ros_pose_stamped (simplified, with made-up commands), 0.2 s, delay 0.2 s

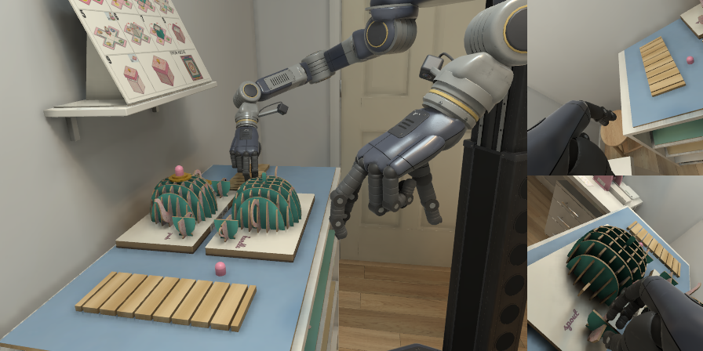R 456 -255 87, -2 -1 -100, 35 94 -2, 10, tips 14 34 124, 22 61 124, 3 58 124, -10 41 66, -22 39 60. L 434 360 223, 0 -1 -100, -99 17 0, 96, tips 15 12 123, 24 -105 125, 6 -106 126, -10 -40 66, -21 -39 60. Base. Camera 682 744 436, -23 -92 -32, -96 26 -6
right_pose: {position: {x: 0.4564, y: -0.2547, z: 0.0873}, orientation: {x: -0.176, y: -0.984, z: 0.006, w: 0.012}}
right_gripper: {position: 0.0104}
right_thumb: {thumb_x: 0.0136, thumb_y: 0.0344, thumb_z: 0.1243}
right_index: {index_x: 0.0216, index_y: 0.0612, index_z: 0.1236}
right_middle: {middle_x: 0.0026, middle_y: 0.0583, middle_z: 0.1238}
right_ring: {ring_x: -0.0097, ring_y: 0.0406, ring_z: 0.0664}
right_little: {little_x: -0.0217, little_y: 0.0386, little_z: 0.0597}
left_pose: {position: {x: 0.4339, y: 0.3597, z: 0.2234}, orientation: {x: 0.644, y: -0.765, z: 0.002, w: 0.002}}
left_gripper: {position: 0.0960}
left_thumb: {thumb_x: 0.0149, thumb_y: 0.0123, thumb_z: 0.1230}
left_index: {index_x: 0.0239, index_y: -0.1046, index_z: 0.1247}
left_middle: {middle_x: 0.0062, middle_y: -0.1062, middle_z: 0.1256}
left_ring: {ring_x: -0.0097, ring_y: -0.0401, ring_z: 0.0661}
left_little: {little_x: -0.0208, little_y: -0.0390, little_z: 0.0597}
base: {forward: 0.0000, left: 0.0000, turn_left: 0.000}

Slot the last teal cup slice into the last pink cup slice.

right_pose: {position: {x: 0.4561, y: -0.2543, z: 0.1004}, orientation: {x: -0.176, y: -0.984, z: 0.007, w: 0.012}}
right_gripper: {position: 0.0106}
right_thumb: {thumb_x: 0.0136, thumb_y: 0.0345, thumb_z: 0.1243}
right_index: {index_x: 0.0211, index_y: 0.0615, index_z: 0.1245}
right_middle: {middle_x: 0.0030, middle_y: 0.0589, middle_z: 0.1239}
right_ring: {ring_x: -0.0097, ring_y: 0.0406, ring_z: 0.0665}
right_little: {little_x: -0.0215, little_y: 0.0386, little_z: 0.0597}
left_pose: {position: {x: 0.4343, y: 0.3597, z: 0.2232}, orientation: {x: 0.644, y: -0.765, z: 0.002, w: 0.003}}
left_thumb: {thumb_x: 0.0149, thumb_y: 0.0126, thumb_z: 0.1231}
left_index: {index_x: 0.0239, index_y: -0.1060, index_z: 0.1245}
left_middle: {middle_x: 0.0061, middle_y: -0.1061, middle_z: 0.1258}
left_ring: {ring_x: -0.0098, ring_y: -0.0403, ring_z: 0.0661}
left_little: {little_x: -0.0205, little_y: -0.0390, little_z: 0.0598}
base: {forward: 0.0000, left: 0.0002, turn_left: 0.000}
